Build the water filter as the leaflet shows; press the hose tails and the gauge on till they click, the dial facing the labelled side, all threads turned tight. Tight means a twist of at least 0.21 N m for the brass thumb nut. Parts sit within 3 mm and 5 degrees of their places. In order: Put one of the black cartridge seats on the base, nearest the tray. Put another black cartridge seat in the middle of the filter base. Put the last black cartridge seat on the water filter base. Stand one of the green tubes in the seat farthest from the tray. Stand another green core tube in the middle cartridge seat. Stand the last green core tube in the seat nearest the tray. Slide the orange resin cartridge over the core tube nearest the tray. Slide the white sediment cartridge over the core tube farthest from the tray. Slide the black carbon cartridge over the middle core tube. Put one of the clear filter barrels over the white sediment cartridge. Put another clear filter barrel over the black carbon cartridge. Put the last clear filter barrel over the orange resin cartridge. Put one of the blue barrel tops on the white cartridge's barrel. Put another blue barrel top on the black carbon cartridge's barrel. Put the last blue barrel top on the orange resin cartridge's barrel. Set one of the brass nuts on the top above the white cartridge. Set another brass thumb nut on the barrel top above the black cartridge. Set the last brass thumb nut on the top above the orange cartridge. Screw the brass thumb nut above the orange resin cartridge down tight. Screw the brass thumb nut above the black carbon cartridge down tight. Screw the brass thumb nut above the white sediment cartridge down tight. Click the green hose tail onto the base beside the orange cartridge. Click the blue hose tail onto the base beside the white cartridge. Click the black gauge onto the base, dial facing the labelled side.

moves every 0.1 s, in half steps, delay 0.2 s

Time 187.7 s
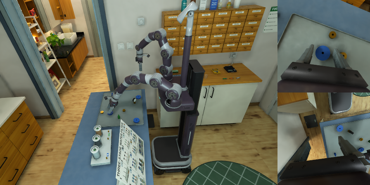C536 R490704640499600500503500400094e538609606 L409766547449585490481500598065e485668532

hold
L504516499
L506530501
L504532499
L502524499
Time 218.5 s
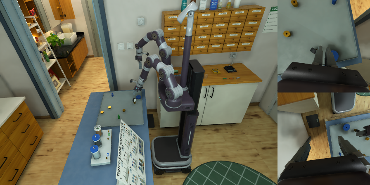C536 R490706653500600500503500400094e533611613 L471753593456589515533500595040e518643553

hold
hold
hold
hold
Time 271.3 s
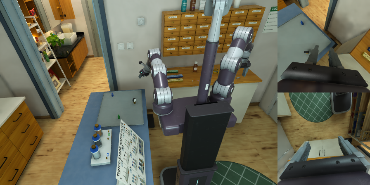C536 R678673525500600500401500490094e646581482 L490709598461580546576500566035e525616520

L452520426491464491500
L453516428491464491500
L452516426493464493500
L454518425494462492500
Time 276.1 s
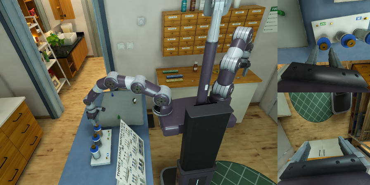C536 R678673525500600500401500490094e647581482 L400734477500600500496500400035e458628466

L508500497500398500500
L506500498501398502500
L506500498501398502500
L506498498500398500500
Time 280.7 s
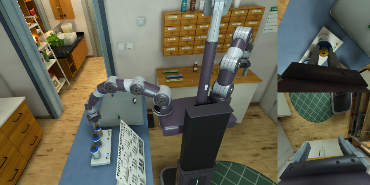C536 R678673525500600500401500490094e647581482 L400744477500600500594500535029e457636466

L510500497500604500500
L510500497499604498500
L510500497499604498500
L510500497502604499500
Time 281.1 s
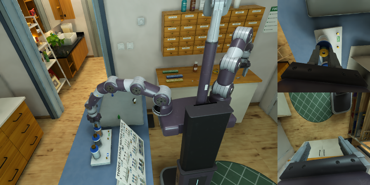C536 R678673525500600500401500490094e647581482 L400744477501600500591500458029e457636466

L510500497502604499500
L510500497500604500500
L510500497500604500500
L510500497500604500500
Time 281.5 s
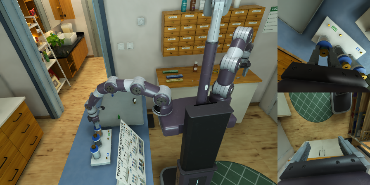C536 R677673525500600500401500490094e647581482 L400744476501600500525500403029e457636466

L510500497500604500500
L510500497499604498500
L510500497499602498500
Re460484475 L510500497500604500500e479556495
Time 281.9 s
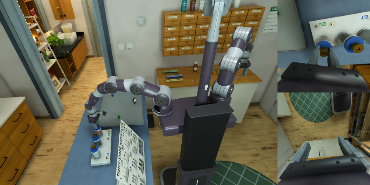C536 R678673525500600500401500490094e647581482 L400744476501600500449500414029e457636466

L509500499500604500500e480556497
L509500499500604500500
L510500497500604500500
L512500496502604499505
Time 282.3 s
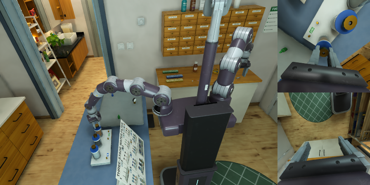C536 R678673525500600500401500490094e647581482 L400744476501600499406501465028e456636466

L512500496502604499500
L510500497500604500500
L510500497500604500500
L510500497500604500500
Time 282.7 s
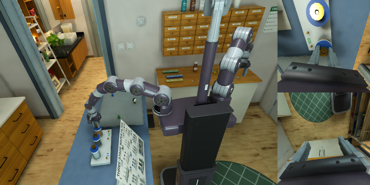C536 R678673525500600500401500490094e647581482 L400744477501600500409501542027e456636466

L510500497500604500500
L510500497500598500500
L510500497500560500500
hold
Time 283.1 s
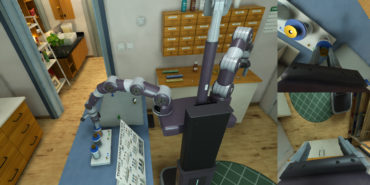C536 R678673525500600500401500490094e647581482 L400744476501600500465501594027e456636466

hold
L510500497500500500500
hold
L510500497500500500510
L510500497500500500508
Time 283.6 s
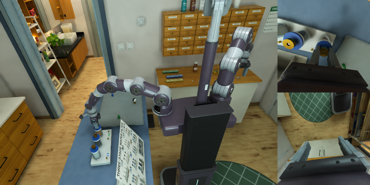C536 R678673525500600500401500490094e647581482 L400744476500600500482501598027e456636466

L510500497500492500500
L510500497499456498500
L510500497499418498500
L510502497500400500500
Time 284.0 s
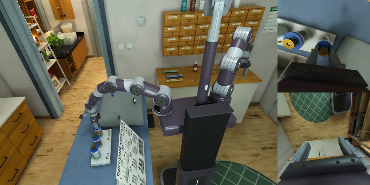C536 R678673525500600500401500490094e647581482 L400744476500600499469501595035e456636466

L512502496500396500500
L512502496499396498500
L513500498499396498500
L513502498499396498500
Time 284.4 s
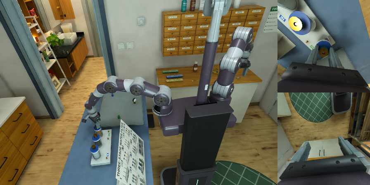C536 R678673525500600500401500490094e647581482 L400744476500600500416501555035e456636466

L513502498499396498500
L515502497499396498500
L515502497499396498500
L512502496499396498500
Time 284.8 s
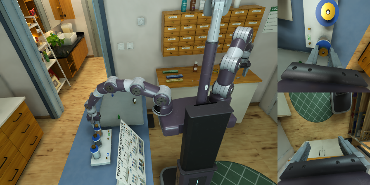C536 R678673525500600500401500490094e647581482 L400744476501600500402501480035e456636466

L512502496499396498500
L513500498500396500500
L513500498498396501500
L513500498499396498500
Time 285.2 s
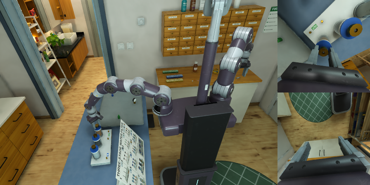C536 R678673525500600500401500490094e647581482 L400744476501600500446501416035e456636466

L510500497499396498500
L510502497500396500500
L510502497498396501500
L509500499498396501500
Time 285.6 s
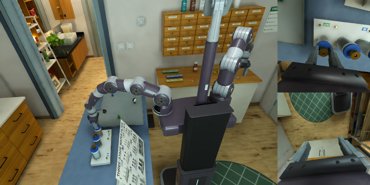C536 R678673525500600500401500490094e647581482 L401744476501600500530500405035e456636466

L507498500500396500500
L506498498500398500500
L508498497498396501500
L509498499498396501500
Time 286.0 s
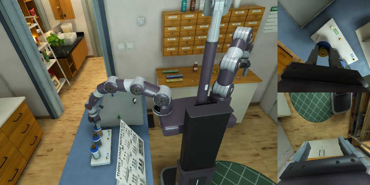C536 R678673525500600500401500490094e647581482 L401744476502600500584499445035e456636466

L507498500500396500500
L506500498501396502500
L508500497498396501500
L506498498498396501500
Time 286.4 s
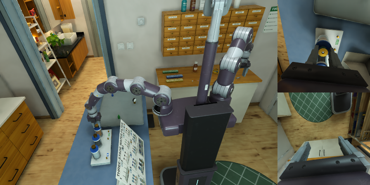C536 R678673525500600500401500490094e647581482 L401744476502600500598498521035e456636466

L507498500498402501500
L507498500498440501500
hold
hold
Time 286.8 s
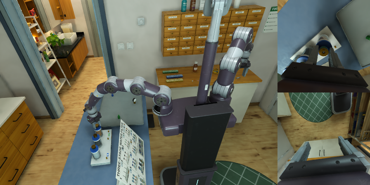C536 R678673525500600500401500490094e647581482 L401744476501600500560500580035e457636466

L508500497500500500495
hold
L508498497501500502495
hold
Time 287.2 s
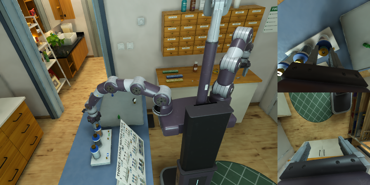C536 R678673525500600500401500490094e647581482 L401744476501600500557500582030e457636466

L507498500500500500495
hold
L509498499500508500500
L509498499500544500500
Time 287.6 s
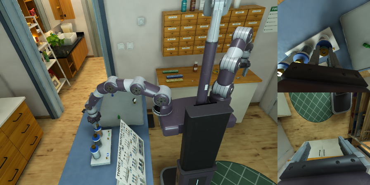C536 R678673525500600500401500490094e647581482 L400744476501600500557499582027e457636466

L509498499500582500500
L509498499500600500500
L510498500502604499500
L510498500502606499500
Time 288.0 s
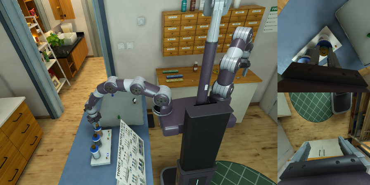C536 R677673525500600500401500490094e647581482 L400744476501600500585499553027e457636466

L510498500502604499500
L513498501502602499500
L513498501502604499500
Re458484476 L513498501502604499500e479556495
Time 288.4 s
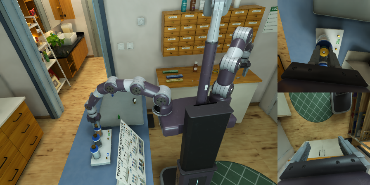C536 R677673525500600500401500490094e647581482 L400744476501600500597499477027e457636466

L514498500502604499500
L514498500500604497500
L516498498500604497500
L516498498500604497500
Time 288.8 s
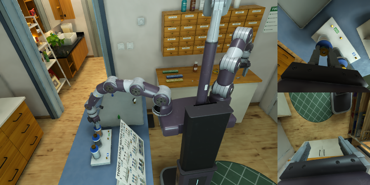C536 R678673525500600500401500490094e647581482 L400744476501600500552500415027e456636466

L518498497500604497500
L518498497500604497500
L518498497499604498500
L517498496500604497500
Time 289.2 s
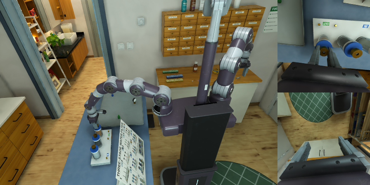C536 R677673525500600500401500490094e647581482 L400744477501600500467500405027e456636466

L517498496500604497500
L515498494500606500500
L515498494499604498500
L515498494500604497500
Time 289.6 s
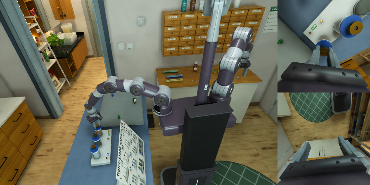C536 R678673525500600500401500490094e647581482 L400744477501600500415501448027e456636466

L514498492502604499500
L513498493500604500500
L513498493499604498500
L513498493499604498500
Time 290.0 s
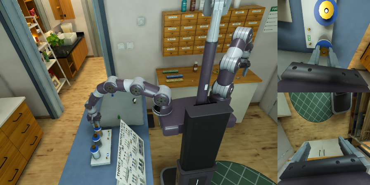C536 R678673525500600500401500490094e647581482 L400744477501600500403501523027e456636466

L511498495500604500500
L511498495500604500500
L509498496500596500500
L509498496500560500500
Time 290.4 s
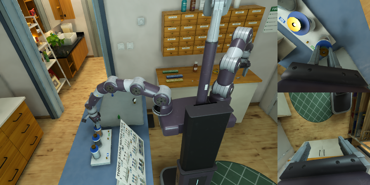C536 R678673525500600500401500490094e647581482 L400744477501600500448501585027e456636466

hold
hold
hold
hold
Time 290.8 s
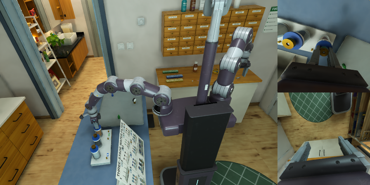C536 R678673525500600500401500490094e647581482 L401744477501600499482501598027e456636466

L509498496500500500510
L509498496500500500508
hold
hold
L510500497500492500500
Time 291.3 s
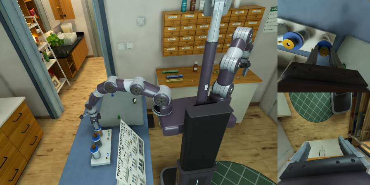C536 R678673525500600500401500490094e647581482 L400744476500600500482501598035e456636466

L509500499500456500500
L509500499499418498500
L510500497499400498500
L510500497498396501500
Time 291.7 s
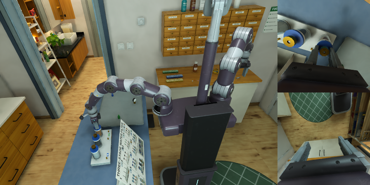C536 R678673525500600500401500490094e647581482 L400744476501600500461501592035e456636466

L510500497498396501500
L512500499499396498500
L512500499499396498500
L512502496499396498500
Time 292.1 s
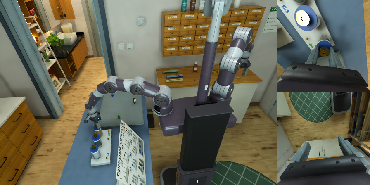C536 R678673525500600500401500490094e647581482 L400744476501600499407501538035e456636466

L512502496500396500500
L512502496498396501500
L510500497497396500500
L509498499499396498500
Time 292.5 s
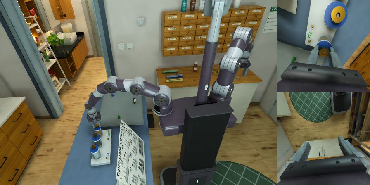C536 R678673525500600500401500490094e647581482 L401744476501600500408501461035e456636466

L509500499500396500500
L510500497500396500500
L510500497500396500500
L509500499498396501500
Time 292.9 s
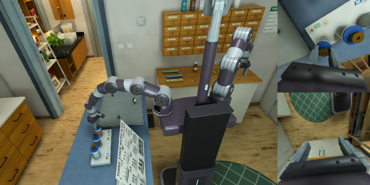C536 R678673525500600500401500490094e647581482 L401744476502600500463500407035e456636466

L509500499498398501500
L509498499500396500500
L509498499500396500500
L506498498498396501500
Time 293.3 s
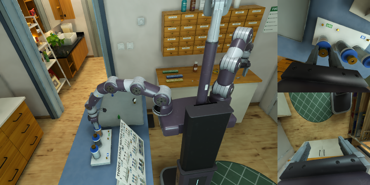C536 R678673525500600500401500490094e647581482 L401744476501600500539499408035e457636466

L506500498498396501500
L507500500500396500500
L507498500500396500500
L506498498498396501500
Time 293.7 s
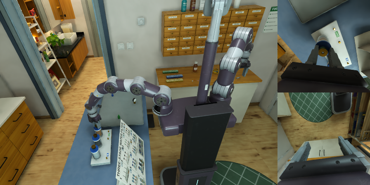C536 R678673525500600500401500490094e647581482 L401744476502600500593498463035e457636466

L508498497498396501500
L509498499498396501500
Re460484475 L506498498498396501500e480552497
L506500498498404501500
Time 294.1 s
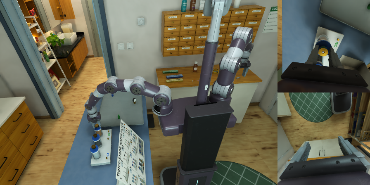C536 R678673525500600500401500490094e647581482 L401744476502600500588499548035e457636466

L510502497500440500500
L515502497500478500500
hold
L515502497499502498495
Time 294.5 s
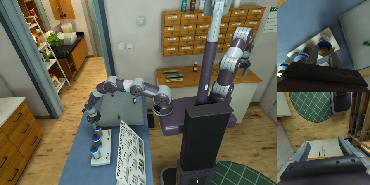C536 R677673525500600500401500490094e647582482 L400744476500600500556500583035e456635466

hold
L515504497499500498495
hold
L514504495499500498495
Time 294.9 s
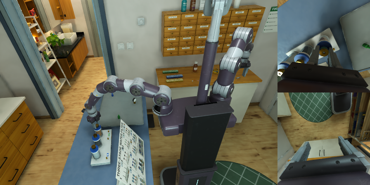C536 R678673525500600500401500490094e647582482 L400743477500600500557500582027e456635466

hold
L514504495499508498500
L514504495500544497500
L514504495500582497500
L514504495499600498500
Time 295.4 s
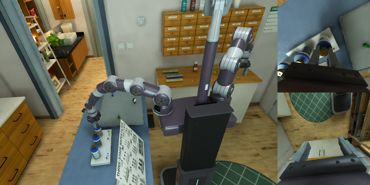C536 R678673525500600500401500490094e646582482 L400743477500600500562500578027e456635466

L514504495500606500500
L514504495500606497500
L514504495500606497500
L513504493500604500500
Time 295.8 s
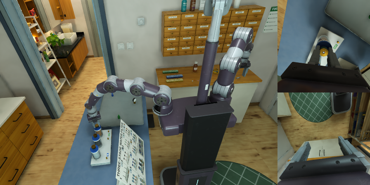C536 R678673525500600500401500490094e646581482 L400743477500600500599500516027e456635466

L513504493500604500500
L511504495499606498500
L511504495499606498500
L511504495502606499500
